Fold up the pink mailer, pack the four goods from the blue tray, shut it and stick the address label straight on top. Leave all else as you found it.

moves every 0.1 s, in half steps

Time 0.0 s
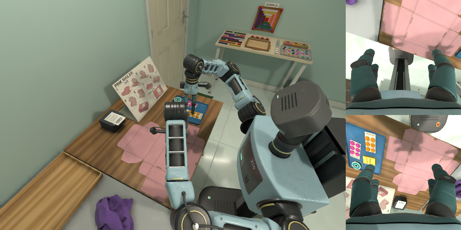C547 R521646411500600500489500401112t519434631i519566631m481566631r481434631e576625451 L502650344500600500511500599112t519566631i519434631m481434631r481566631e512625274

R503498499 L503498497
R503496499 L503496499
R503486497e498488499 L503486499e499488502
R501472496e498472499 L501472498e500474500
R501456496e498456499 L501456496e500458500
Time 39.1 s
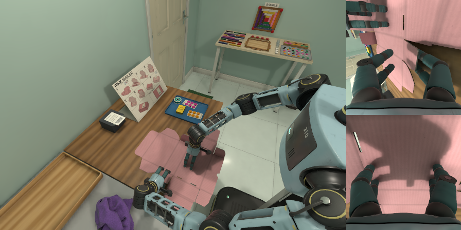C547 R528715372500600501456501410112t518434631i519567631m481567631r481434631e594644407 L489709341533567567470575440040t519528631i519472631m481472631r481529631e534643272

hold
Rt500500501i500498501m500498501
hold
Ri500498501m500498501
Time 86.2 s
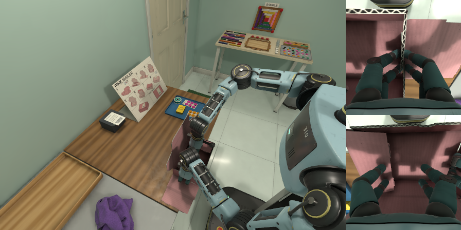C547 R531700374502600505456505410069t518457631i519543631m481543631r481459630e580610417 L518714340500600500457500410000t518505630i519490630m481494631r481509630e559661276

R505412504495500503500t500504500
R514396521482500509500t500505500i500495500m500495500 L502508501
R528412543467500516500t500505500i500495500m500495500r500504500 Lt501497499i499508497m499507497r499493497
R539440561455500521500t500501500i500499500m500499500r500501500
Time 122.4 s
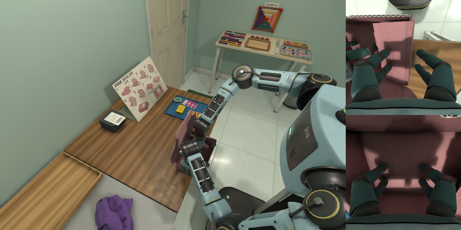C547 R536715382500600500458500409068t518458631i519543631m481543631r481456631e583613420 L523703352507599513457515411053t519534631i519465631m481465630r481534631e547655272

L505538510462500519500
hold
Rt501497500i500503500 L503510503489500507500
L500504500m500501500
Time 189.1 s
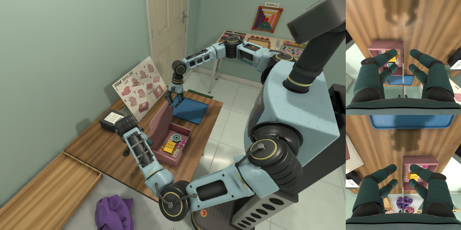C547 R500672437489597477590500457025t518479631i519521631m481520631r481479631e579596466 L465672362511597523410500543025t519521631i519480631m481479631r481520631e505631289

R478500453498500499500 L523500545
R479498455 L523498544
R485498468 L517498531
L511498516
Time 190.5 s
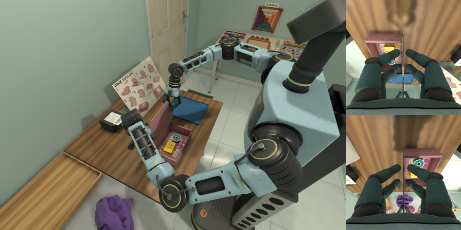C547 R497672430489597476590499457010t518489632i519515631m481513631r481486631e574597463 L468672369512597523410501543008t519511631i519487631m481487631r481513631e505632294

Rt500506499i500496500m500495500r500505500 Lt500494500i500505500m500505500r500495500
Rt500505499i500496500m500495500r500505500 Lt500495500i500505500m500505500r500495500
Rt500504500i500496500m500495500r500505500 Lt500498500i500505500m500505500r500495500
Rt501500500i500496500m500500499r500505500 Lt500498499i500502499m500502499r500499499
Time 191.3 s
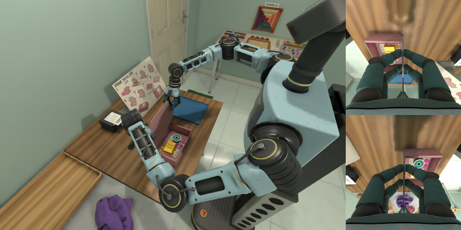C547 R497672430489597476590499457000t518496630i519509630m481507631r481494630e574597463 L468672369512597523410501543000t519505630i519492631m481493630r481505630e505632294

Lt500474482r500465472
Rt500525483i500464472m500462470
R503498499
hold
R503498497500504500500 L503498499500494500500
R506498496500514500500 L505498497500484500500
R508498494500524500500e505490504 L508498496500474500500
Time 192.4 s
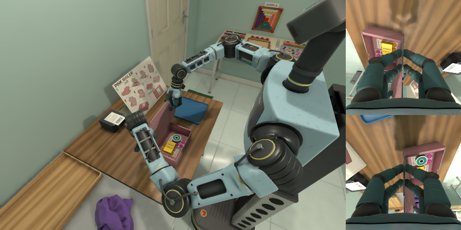C547 R498672429484597479577499436000t518496630i519508630m481507631r481495630e577595465 L470672368506597525402501518000t519505630i519492631m481493630r481505630e508635292

R516498482501572498500 L523498499498428499500
R515498482500574500500 L523498499499426502500
R511498478502574501500e496486499 L523500501499426502500
R509498478500574500500e489488494 L522500505500426500500
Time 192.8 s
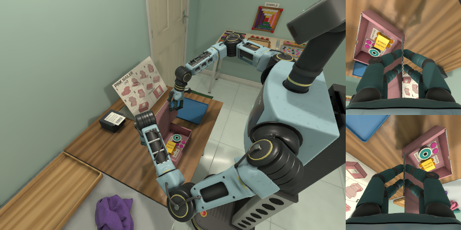C547 R500671427477597488545499411000t518496630i519508630m481507631r481495630e578594466 L473672368495597525403500478000t519505630i519492631m481493630r481505630e512639290

R508500477500574500500e480490489 L521500507500426500500
R505498478500574500500 L520498509500426500500
R503498478500574500500 L520498511500428500500
R503498478501572503500 L522500511501428503500
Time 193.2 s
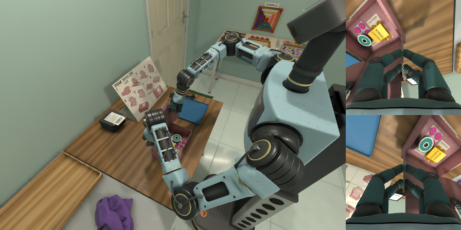C547 R501672423475597499505500400000t518496630i519508630m481507631r481495630e575592464 L476672370485597520420500440000t519505630i519492631m481493630r481505630e515643293

R506500477503572505500 L523502512503430505500
R511502474503568511500 L528504509507432511500t500474483i500538469r500466473
R518504472504562520500 L532506504511438516500
R529512470509550530500e490512492 L541512497518450527500
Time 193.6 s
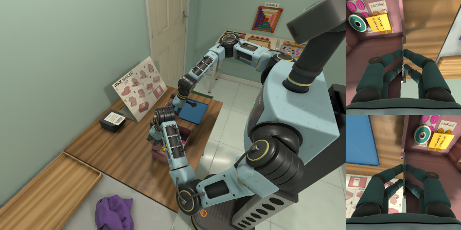C547 R502672420472595511466501406000t518496630i519508630m481507631r481495630e572593462 L479672371474595515449499414000t519505630i519493630m481493630r481505630e520646296

R542520468515536543500e494520494 L549522487523464539500e564538447
R551530468521522551500 L556530478528480549500
R554536470523510556500 L557536475529490554500
R553542473523504556500 L553542473528498556500
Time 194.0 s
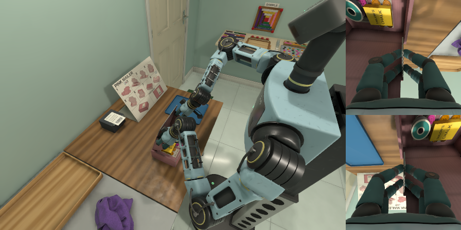C547 R509676415451583526452499412000t518496630i519508630m481507631r481495630e571598461 L487676369449583522463502407000t519505630i519493630m481493630r481505630e530652285

R548548476523500556500 L548548476526500555500
R544550477523500556500 L545550479526500555500
R540552480524500554500e502608463 L540552480525502552500
R535552482523500550500e517614461 L537552483523502550500
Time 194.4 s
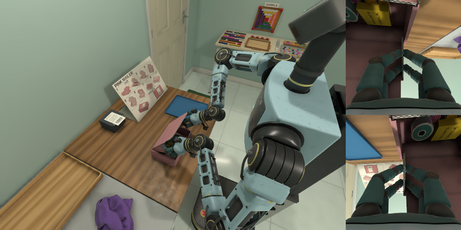C547 R515683412428559536453496412000t518496630i519508630m481507631r481495630e570612456 L493683366426559532464504407000t519505630i519493630m481493630r481505630e541652272

R532550487523498545500e527608463 L530550485520504547500
R528546490523496539500e531592464 L527546488515506543500
R523542493523494531500e532578468 L523542489509508537500
R520536496523492525500e533564475 L518534491504510533500
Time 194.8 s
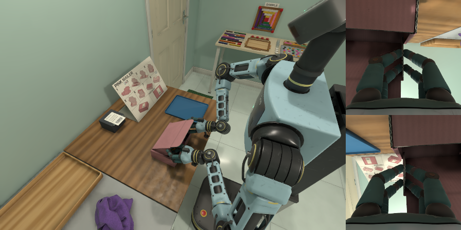C547 R519690410416536541455496411000t518496630i519508630m481507631r481495630e574628451 L497690364415536538460504408000t519505630i519493630m481493630r481505630e547652268

R515530499523492518500e533550482 L513528492499510529500
R513520500520492511500e527534488 L508520494497508522500
R508512501e517520493
R504506499
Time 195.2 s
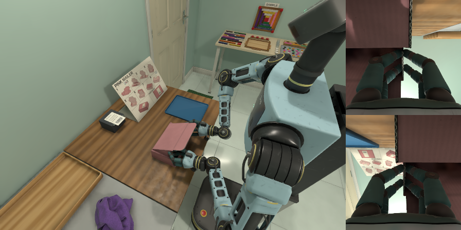C547 R521693410412524541458502409000t518496630i519508630m481507631r481495630e578634448 L498693362413524542456498410000t519505630i519493630m481493630r481505630e548652268

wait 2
Rt500519488i500471481m500469479r500528480 Lt500480489i500531479m500530480r500473482
Rt500507497i500489495m500489495r500511495 Lt500493497i500512495m500511495r500490495
Rt500499500i500501500m500501500r500499500 Lt500501500i500499500m500499500r500501500
Rt500497500i500503500m500503500r500497500 Lt500503500i500497500m500497500r500503500
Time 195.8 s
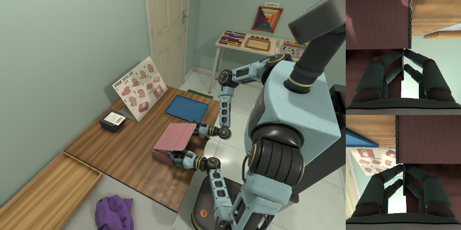C547 R521693410412524540459502409000t518494631i519510630m481508631r481492631e579635448 L499694362413524542456497410000t519507631i519491631m481492631r481508631e548652268

Rt500496500i500505500m500505500r500496500 Lt500504500i500495500m500495500r500504500
Rt500490500i500510500m500509500r500491500 Lt500510500i500490500m500490500r500509500
Rt500489500i500506501m500507500r500491500 Lt500510499i500494500m500493500r500509500
Rt500492500i500502501r500494500 Lt500506499r500505500
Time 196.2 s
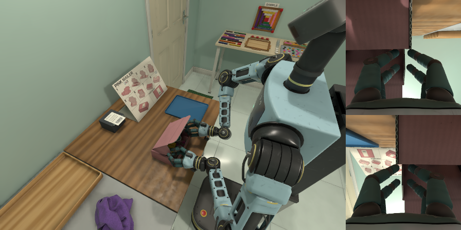C547 R521694410412524540459503409018t518483631i519517631m481516631r481484631e579635448 L498694363413524542456497410017t519517631i519484631m481484631r481516631e548652268

Rt500498500r500498500 Lt500501500
hold
R504498499 L503500497
R515496494e514508503 L515496492
R530492487i500501500e528516503 L528492486
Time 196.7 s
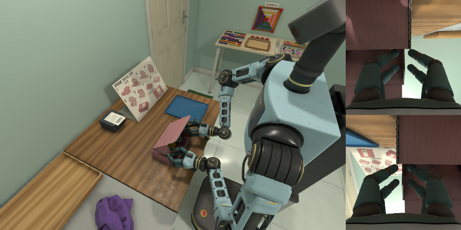C547 R522694410412524541459503409017t518483631i519516631m481517631r481483631e579635448 L499694362413524542456497410017t519517631i519484631m481483631r481517631e548652268

R540490482e540522505 L540488480
R547488484e548522508 L540486475
R549488510e563512521 L523488457
R550488540e580498539 L499488439
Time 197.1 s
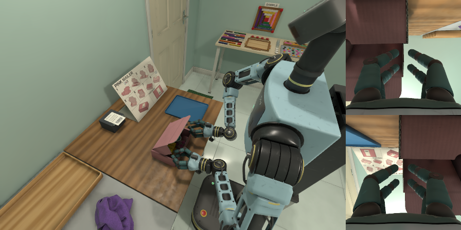C547 R528692408412525541459503409018t518483631i519517631m481517631r481483631e587638450 L505692358413525542456497410017t519517631i519484631m481483631r481517631e550650264

R546488564e587482550 L479490424
R542490575e575468552 L468490420
R534488575 L465490427
R527490566 L467488441
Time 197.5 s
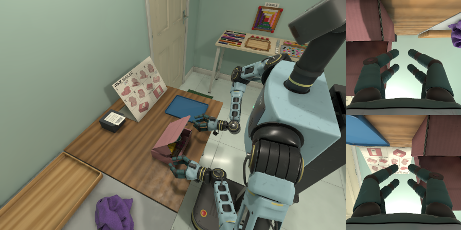C547 R535690419412525540459503409018t518483631i519517631m481517631r481483631e599634458 L500690346413525543455497411017t519517631i519484631m481483631r481517631e546643254

R515492543 L475490460
hold
R504498508
hold
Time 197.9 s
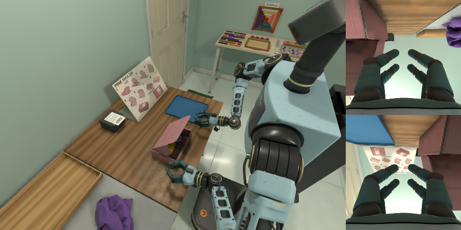C547 R537689425412524540459503409018t518483631i519517631m481517631r481483631e603630461 L497689341413525542456497410017t519517631i519484631m481483631r481517631e544639251

hold
hold
R495490503487514494500t500488500i500513499m500513500r500487500 L492492499507494485500t500513500i500487500m500487500r500513500
R488482504477526486500t500476500i500524499m500525500r500475500 L481484500514486471500t500524500i500475500m500475500r500524500
R483474507467536479500t500467500i500534500m500534500r500466500 L472478501520482460500t500523500i500476500m500476500r500524500
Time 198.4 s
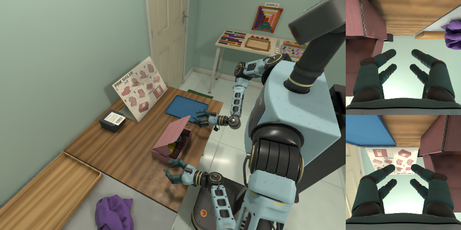C547 R536688426415529544454500411040t518471631i519527631m481527631r481473631e603630462 L496688341413529540458502409040t519529631i519473631m481473631r481527631e544638250

R481472506466538476500t500471500i500530500m500530500r500470500 L470476501521480456500
R480470508464540475500 L468476502521480454500
R480470508464540475500 L468474502520480454500r500503500
R479472508464540475500t500498500e472488503 L466476506521480454500
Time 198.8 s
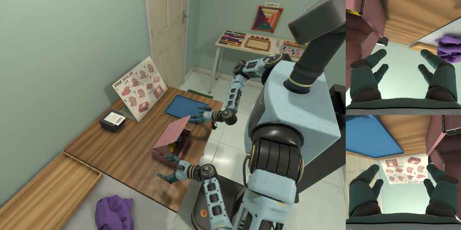C547 R533684427432550554434491425097t518443631i519556631m481556632r481444632e601629462 L490685341418546535472522407068t519542631i519458631m481458631r481542631e540636249

R479472508464540475500 L465478510521480454500
R478472510464540475500 L461482517521480454500
R480470510464540475500 L458484524520480454500
R480470510464540475500 L454488531520480454500
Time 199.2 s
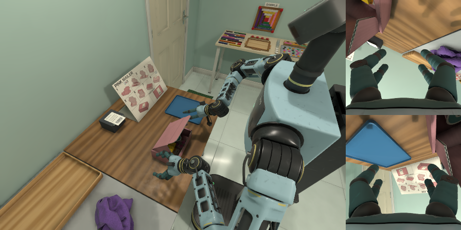C547 R530680429453569555418488444099t518442631i519557631m481557631r481443631e596627462 L484683343428562533491538408069t519543631i519458631m481457631r481543631e536635251

R480472510461540477500 L449490538522480453500
R480472510461540477500 L445492545522480453500
R479472512462540475500 L441494550522480453500
R481472513464540475500 L440494554521480454500
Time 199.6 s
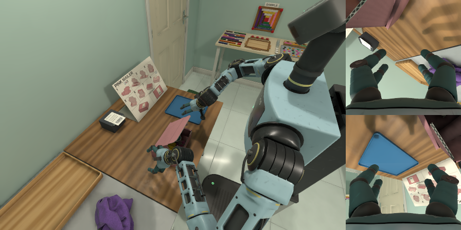C547 R527676431475585546406490467099t518442631i519557631m481557631r481443631e592626462 L475682350443575533514549414069t519543631i519458631m481457631r481543631e529638259

R479472512464540475500 L440496554521480454500
R481472513464540475500 L440496554521480454500
R481474513464540475500e467482498 L440496554521480454500
R481474513463540477500e465468503 L440496554521480454500
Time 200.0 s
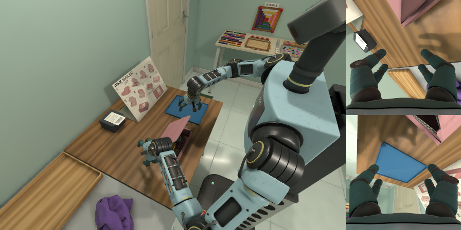C547 R524672433498595531400500491099t518442631i519557631m481557631r481443631e587625460 L465682359459584537537552423069t519543631i519458631m481457631r481543631e522642271

R481474513463540477500e464456507 L440496554521480454500
R480474515463540477500e466454508 L438496553523480455500
R480474515462540475500e467460504 L440498554523480455500
R479472512462542475500e468462500 L441500556523478455500
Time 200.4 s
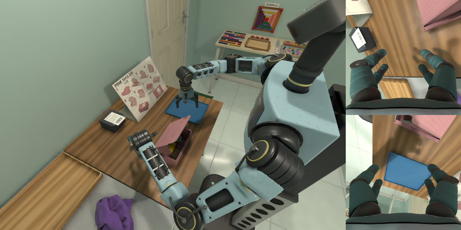C547 R521668434516598509402515512099t518442631i519557631m481557631r481443631e582618462 L455682368478587544559548435069t519543631i519458631m481457631r481543631e516642285

R478472510463542477500e468470496 L450504563521480456500
R474474502463540477500e464478488 L470512578517482461500
R470478490465538478500e458480482 L496522594514484469500
R459482459470532482500e445488469 L528530600509490480500
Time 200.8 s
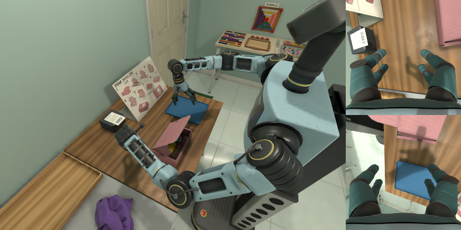C547 R516664434528594483410532529099t518442631i519557631m481557631r481443631e576614460 L449684381493585552575538447069t519543631i519458631m481457631r481543631e510638301

R449488426477526486500e435496453 L551536599505494491500
R443494399486516491500e427502440 L565538597
R440498383 L570540595
R440502377 L568540588
